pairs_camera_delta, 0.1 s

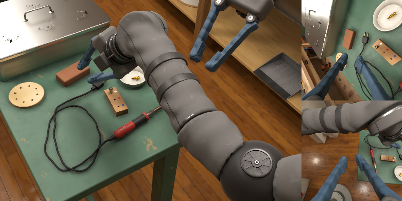R 107 -81 764, -55 83 12, -70 -53 48, 24. L -148 -71 932, -53 22 82, 58 80 16, 24. Camera 1627, 4 -68 -73

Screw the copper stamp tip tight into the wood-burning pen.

done
